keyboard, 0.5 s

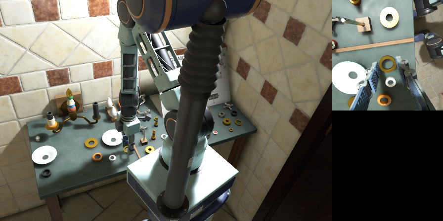R -77 994 853, -1 100 0, 53 0 -85, 39. Base. Camera 1049, 6 67 74, 100 -9 0

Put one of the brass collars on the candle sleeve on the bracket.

> a122 r59 w30 q13 x4
